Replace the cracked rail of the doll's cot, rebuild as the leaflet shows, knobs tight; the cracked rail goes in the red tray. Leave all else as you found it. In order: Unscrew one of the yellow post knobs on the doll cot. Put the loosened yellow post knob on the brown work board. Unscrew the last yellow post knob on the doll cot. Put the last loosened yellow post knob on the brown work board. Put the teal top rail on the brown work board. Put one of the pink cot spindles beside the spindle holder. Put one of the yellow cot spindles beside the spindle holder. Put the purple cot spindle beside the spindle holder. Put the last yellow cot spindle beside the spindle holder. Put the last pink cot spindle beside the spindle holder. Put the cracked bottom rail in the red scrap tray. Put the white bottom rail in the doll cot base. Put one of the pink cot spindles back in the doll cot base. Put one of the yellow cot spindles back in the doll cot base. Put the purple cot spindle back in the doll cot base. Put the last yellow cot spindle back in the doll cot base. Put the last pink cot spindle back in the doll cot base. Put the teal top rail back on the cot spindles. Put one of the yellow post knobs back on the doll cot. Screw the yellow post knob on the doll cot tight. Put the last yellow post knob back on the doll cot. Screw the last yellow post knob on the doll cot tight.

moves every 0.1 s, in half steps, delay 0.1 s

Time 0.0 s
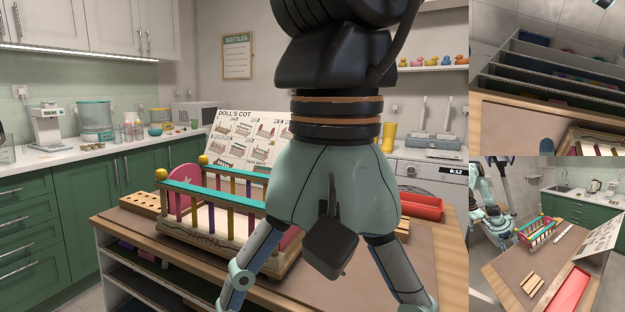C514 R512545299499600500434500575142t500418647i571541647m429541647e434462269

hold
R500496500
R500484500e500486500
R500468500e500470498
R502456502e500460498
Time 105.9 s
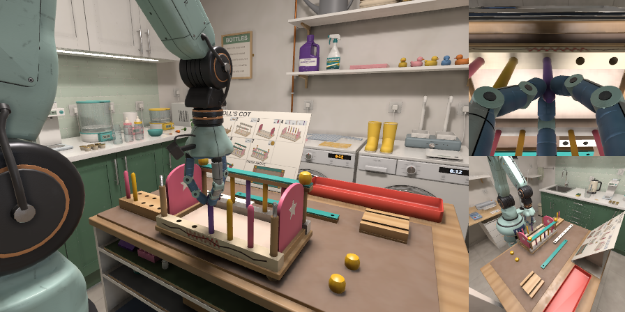C514 R482553380499600499456500590007t500490646i511506647m489506646e447432327

R498456500
R500432500m509496495
R495416506
R475420527
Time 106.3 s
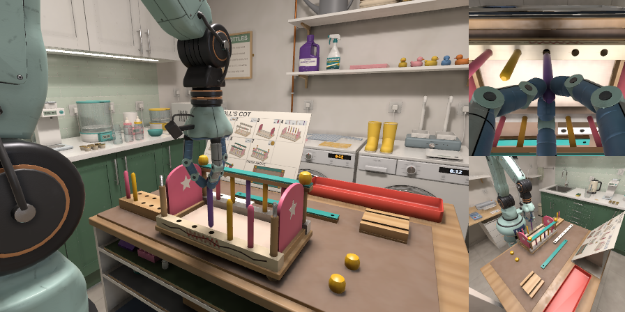C514 R482542380499600500456500590007t500491646i511506647m489506646e444431322

R454426553
R440434570
R435442575
R433448575
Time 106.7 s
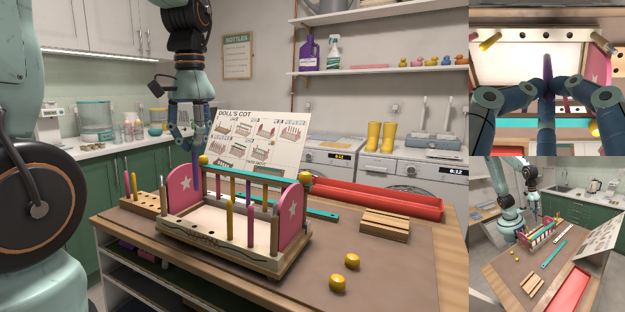C514 R472526392500600499456501590007t500491646i511506647m489506646e441431318

R431450577
R427468576
R423496576m509497496
R428536567
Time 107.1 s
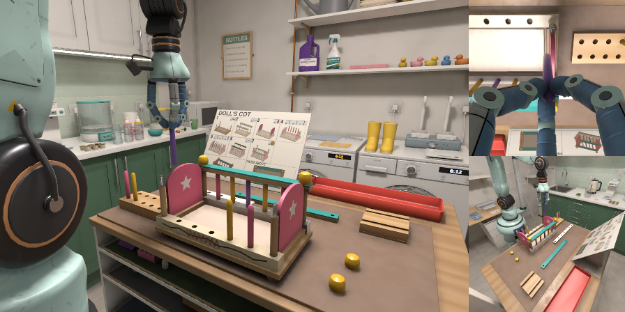C514 R457518408500600499456501590007t500491646i511506647m489506646e443431325

R431568557
R434582551
R436584549
R436584549
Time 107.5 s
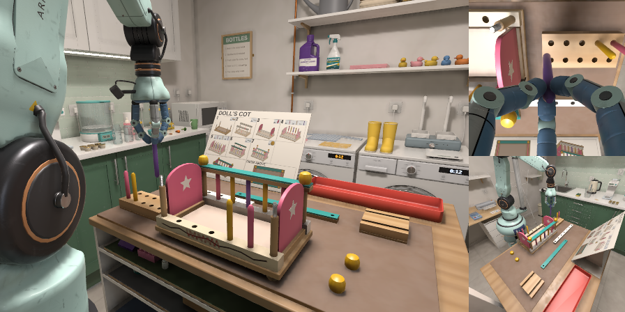C514 R442531420500600498456502590007t500491646i511506647m489506646e443434339

R438584548
R449570539
R463552528
R480528514502500500500
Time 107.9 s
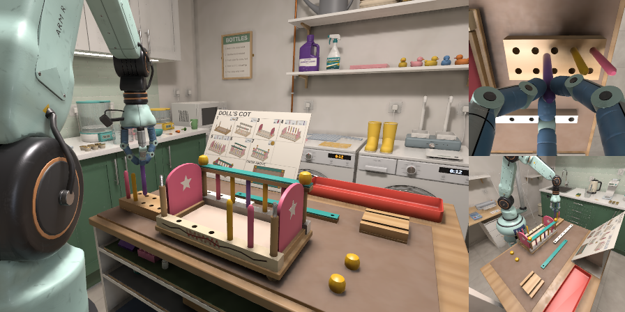C514 R431547429500600498456502590007t500491646i511506647m489506646e439440354

R494510503
R500502500
hold
hold
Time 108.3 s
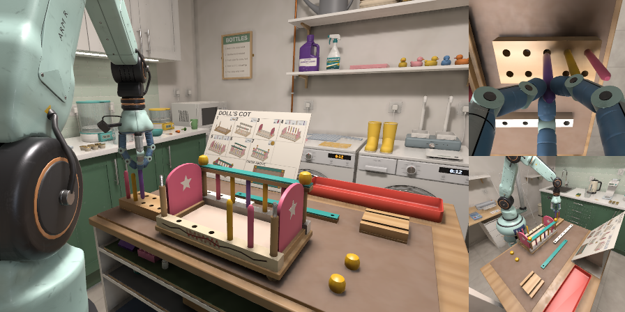C514 R429549430500600499456501590007t500491646i511506647m489506646e438442357

R500504500502500502500t500505498i490497495
R502508498504500502500
R502510496504500500500
R501512494504500500500
R500512496
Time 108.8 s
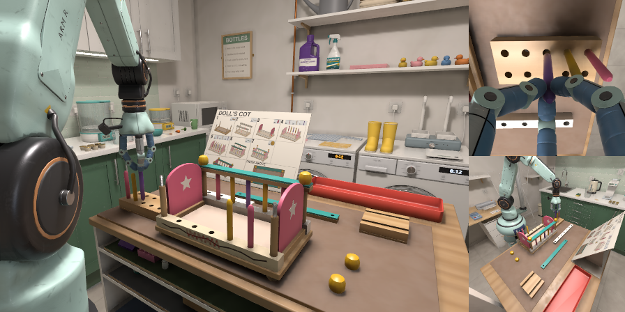C514 R429551430499600501456499590007t500491646i511507647m489506646e439441357

R500512500
R500512500
R500512500
R500512500
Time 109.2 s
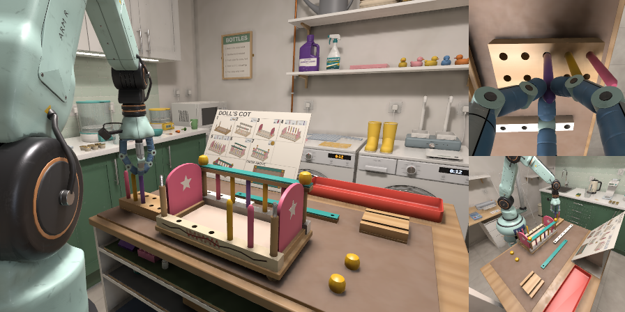C514 R429553429499600502456498590007t500491646i511507647m489506646e439442357

R500512500
R500510500t500504498m510498495
R500510500
R500512500
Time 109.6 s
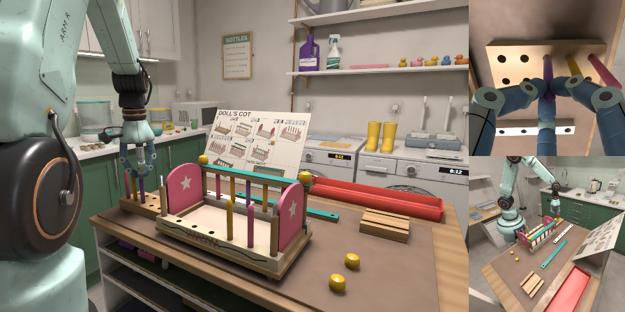C514 R429556429499600502456498590007t500491646i511507647m489507646e439442359

R500512500
R500512500
R500508500
hold
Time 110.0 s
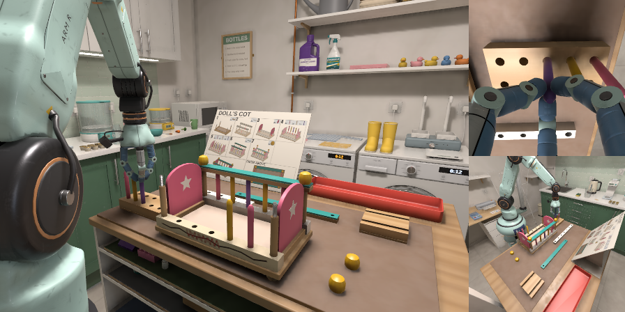C514 R429558429499600502456498590007t500491646i511507647m489507646e439443360

hold
Rt500502499i494497497m506498497
Rt500501499i498499499m502499499
Rt500498500i501501500m499501500
Rt500496500i503502500m497502500
Rt500495500i504503500m496503500
Ri503502500
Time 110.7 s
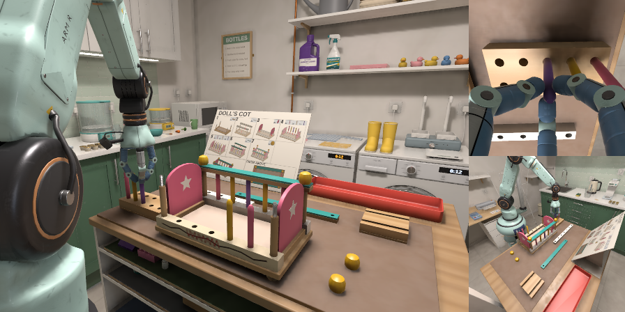C514 R429559429499600502456498590013t500488646i513508647m487508646e439443360

Rt500496500i501500500m499500500
hold
R500490500
R502460496
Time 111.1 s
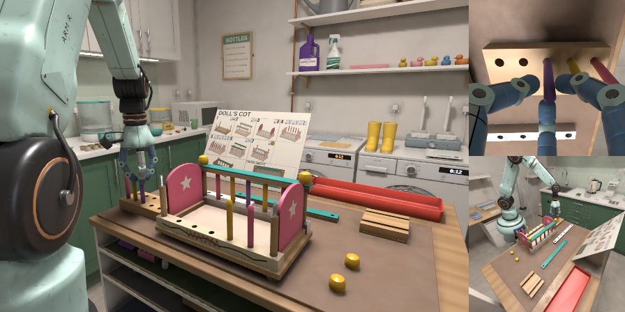C514 R429558429499600502456498590018t500483646i515509647m485509646e439443360

R516434486t500497500i502501500m498501500
R547436461
R573448438i502501500
R585456425
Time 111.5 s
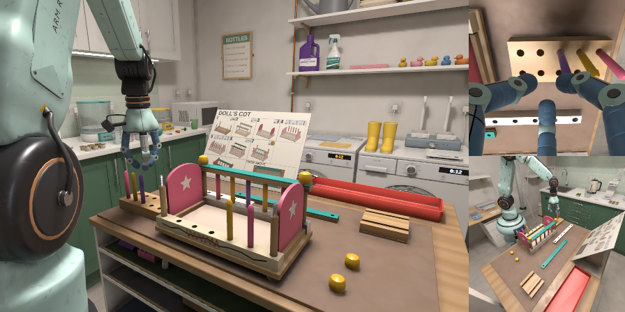C514 R436546424499600503456497590022t500481646i516509647m484510646e441439351

R587462421498500500500
R591470420496500500500
R593480420
R594494418496500498500
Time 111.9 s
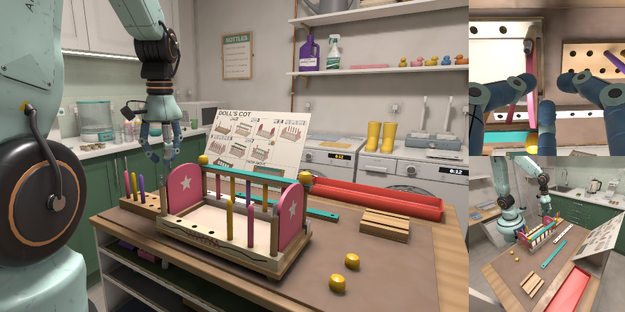C514 R455539407498600502456497590023t500480646i517510647m483510646e444433334

R594506416
R594514416496500498500
R594518418
R596518418
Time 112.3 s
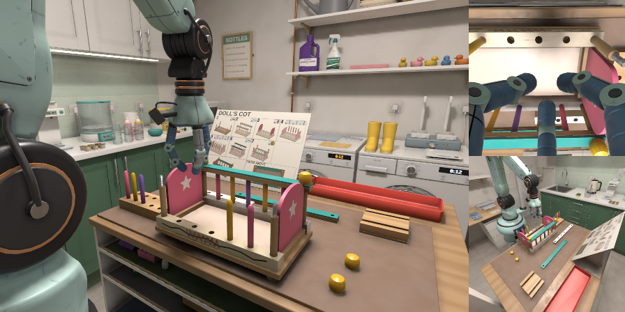C514 R474540389498600501456498590023t500480646i517510647m483510646e444431323

R587518423496500498500
R565522441
R542524462
R520516482
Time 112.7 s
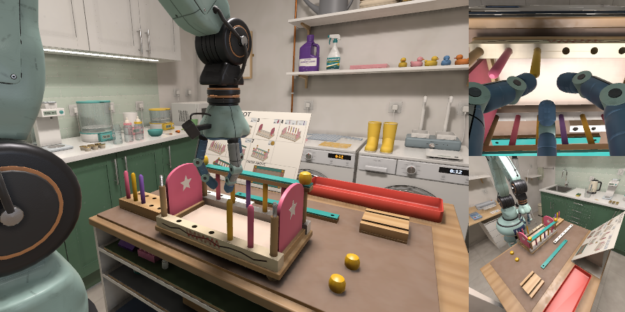C514 R490544375498600501456499590023t500480646i517510647m483510646e444431322

hold
hold
R500518502t500502500i498499500m502499500
R502534502t500505500i495497500m504498500
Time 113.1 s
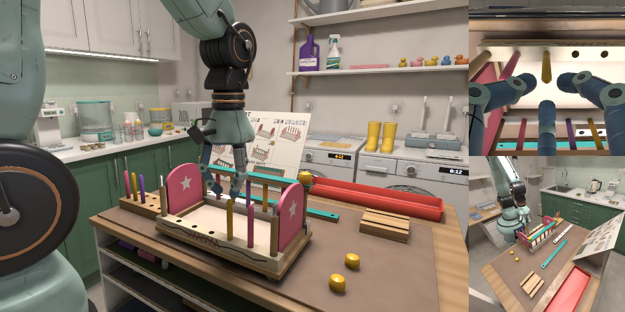C514 R492546373499600500455500590023t500480646i517510647m483510646e445431323

R502538502
R500532500t500505500i495497500m504497500
R498518500500500498500t500505500i495497500m504497500
Rt500505500i495497500m504497500
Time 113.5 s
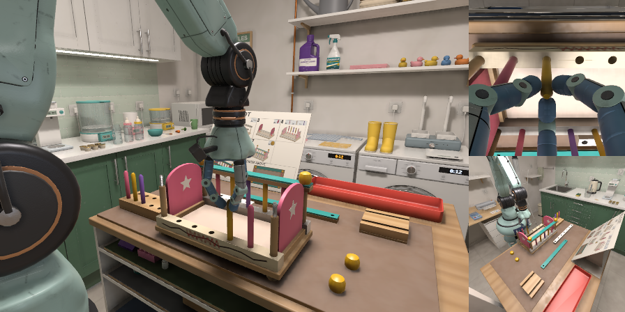C514 R492553374499600499456500590012t500486647i512507647m487507647e449432327

Rt500501500m502499500
Rt500503498i495497497m504498497
R500498500t500506497i491495494m509495495
R500480498t500507496m509495495
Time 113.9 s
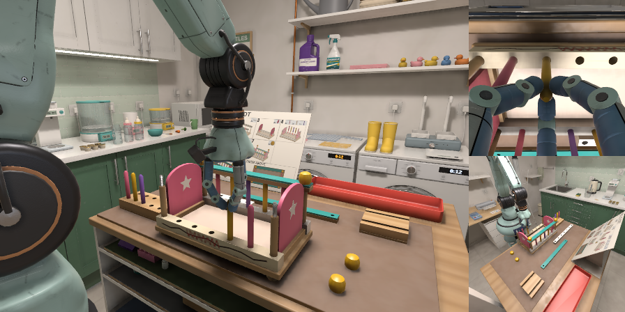C514 R492553374500600500456500590008t500488647i510506647m489506647e449432327

R500454498t500505497i493496495m507496496
R500428500i494496496
R493414507i493496496
R468420533t500506497i492496496m507496496
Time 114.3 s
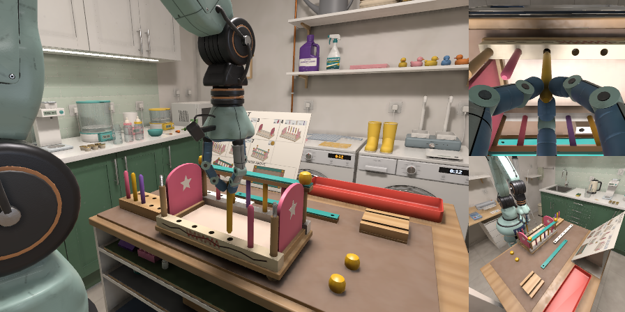C514 R492542374500600500456500590008t500488646i510505646m489506646e444431322

R441434560
R425448576500500502500
R421454580
R421456580
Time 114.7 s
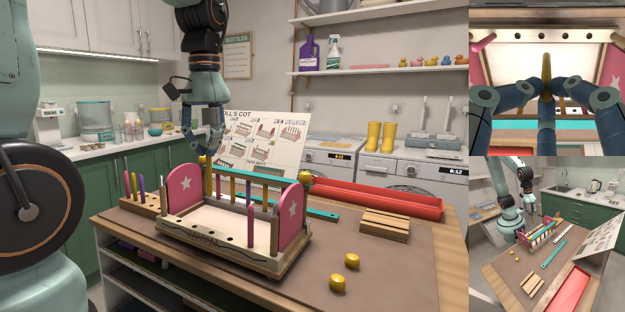C514 R479528386500600499456501590008t500488646i509506646m489506646e441431317

R419456582
R419458580
R419464580
R421500574
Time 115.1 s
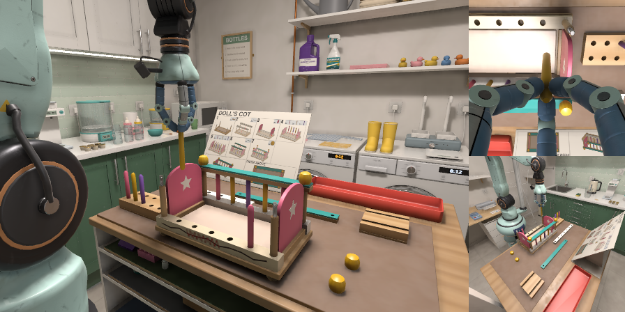C514 R462518403500600499456501590008t500488646i509506646m489506646e443431322

R424540568
R433574559
R440594550
R445602542
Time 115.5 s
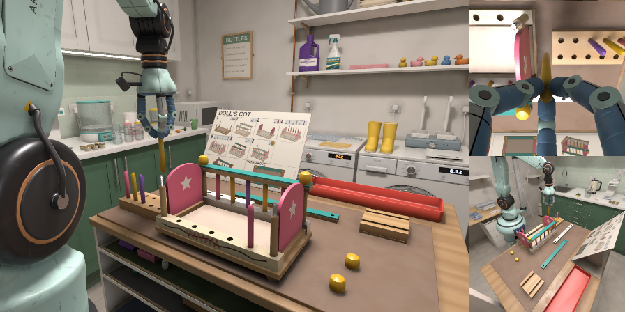C514 R448527417500600499455501590008t500488646i509506646m489506646e444433335

R447602538
R456584533
R469562525500500500500
R483534512
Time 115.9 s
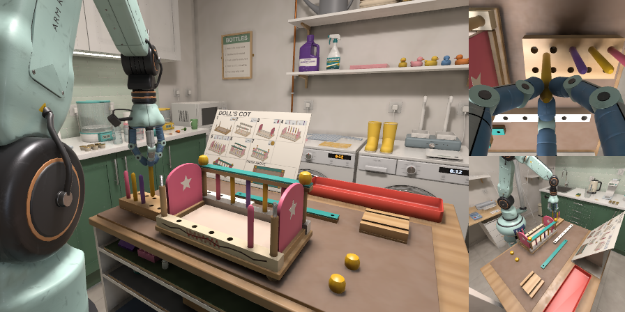C514 R438546424500600499456501590008t500488646i509506646m489506646e442438350

R494512503
hold
hold
R500510500504500500500i493495496
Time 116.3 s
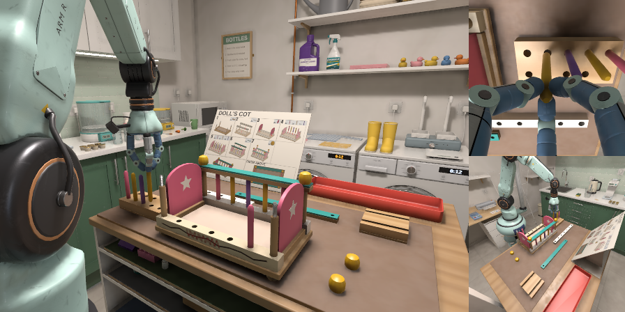C514 R436549425500600499456501590008t500488646i509506646m489506646e441440354

R498520500506500499500
R498528498
R498530500
R500530502
